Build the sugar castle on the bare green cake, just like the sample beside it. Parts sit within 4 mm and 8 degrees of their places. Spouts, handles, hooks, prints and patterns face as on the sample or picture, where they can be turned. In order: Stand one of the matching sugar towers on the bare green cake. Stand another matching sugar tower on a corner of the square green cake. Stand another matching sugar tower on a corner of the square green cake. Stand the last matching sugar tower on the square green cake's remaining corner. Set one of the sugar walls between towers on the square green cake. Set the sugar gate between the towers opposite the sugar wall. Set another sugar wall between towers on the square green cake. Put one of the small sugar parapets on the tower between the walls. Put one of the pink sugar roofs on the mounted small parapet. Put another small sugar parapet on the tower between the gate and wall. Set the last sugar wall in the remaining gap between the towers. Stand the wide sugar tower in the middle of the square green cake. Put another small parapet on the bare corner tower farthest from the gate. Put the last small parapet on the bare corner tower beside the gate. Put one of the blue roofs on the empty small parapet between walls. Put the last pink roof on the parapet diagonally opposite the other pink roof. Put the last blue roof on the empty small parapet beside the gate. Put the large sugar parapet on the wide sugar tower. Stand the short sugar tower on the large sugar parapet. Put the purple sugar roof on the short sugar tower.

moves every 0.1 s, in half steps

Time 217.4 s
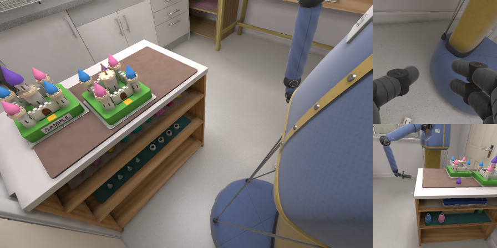C552 R656721389505549413405474480043t500466676i515532678m485532678e633561470

R500538500e498544499
R500540500e496548499
R500542500e498548499
R501542498e499550497
R501540498e499548497
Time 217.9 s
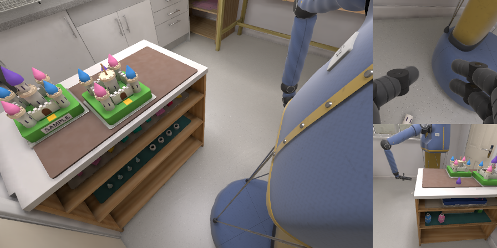C552 R656732389505549413405474480043t500466676i515532678m485532678e633572470

R500538500e498546499
R500540500e498548499
R501544498e499552497
R501542498e499550497
R501540498e498548499
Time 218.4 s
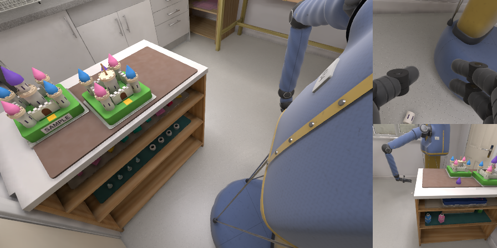C552 R656744389505549413405474480043t500466676i515532678m485532678e633584470

R500542500e498550499
R500546500e497554497
R500540500e499548497
R501536498e498544499
R501540498e498548499
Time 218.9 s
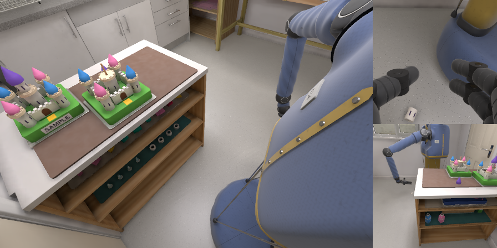C552 R656755389505549413405474480043t500466676i515532678m485532678e633595470

R501546498e497554497
R500544500e499552497
R500542500e499550497
R500540500e498548499
R501542498e498550499
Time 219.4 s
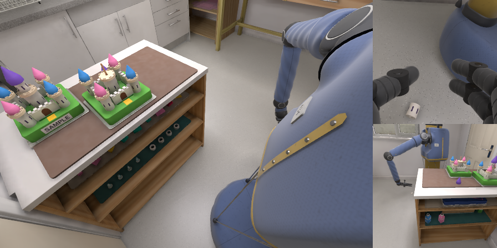C552 R656767389505549413405474480043t500466676i515532678m485532678e633607470

R500546500e497554497
R500542500e499550497
R500540500e498548499
R501542498e498550499
R501544498e499552497
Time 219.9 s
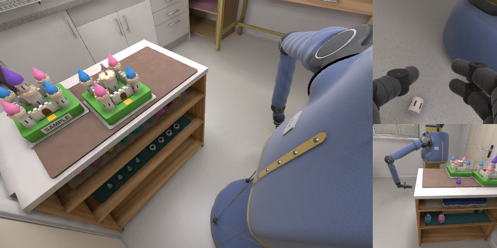C552 R656778389505549413405474480043t500466676i515532678m485532678e633618470

R500542500e499550497
R500540500e497548497
R498538499e496546499
R500540500e498548499
R500544500e498550499
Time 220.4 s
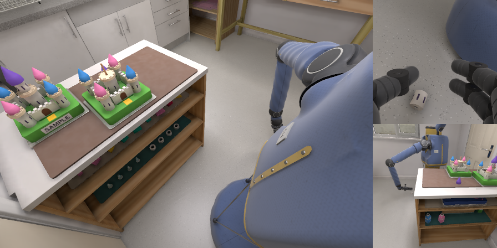C552 R656790389505549413405474480043t500466676i515532678m485532678e633630470

R501542498e498550499
R500536500e500544500
R500530500e502538501
R500524500e500532500
R499518497e498526499
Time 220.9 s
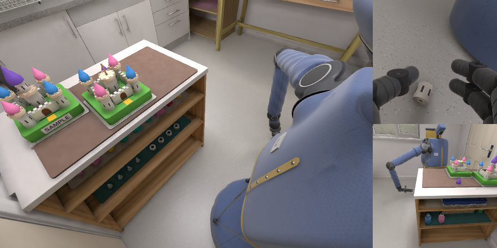C552 R656799389505549413405474480043t500466676i515532678m485532678e634639470

R500510500
R500504500
hold
hold
hold
R501506498501502498500
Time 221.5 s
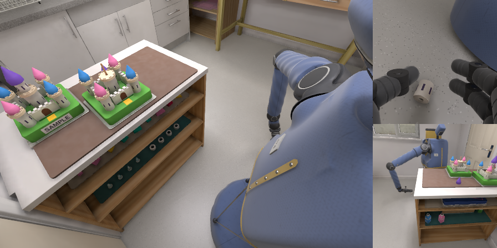C552 R656801389505549413405474480043t500466676i515532678m485532678e634641470

R503516497500504500500e510522489
R506526496498510499500e524534479
R508534496498514499500e529542472
R506546496498512499500e522552467
R504554499500508500500e514558467
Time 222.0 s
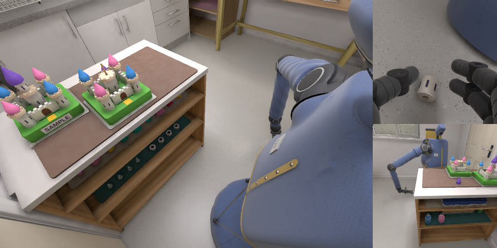C552 R657808388498548412404475488043t500466676i515532678m485532678e638649465

R501550498
R500538500
R498526499
R502516501
R502508501
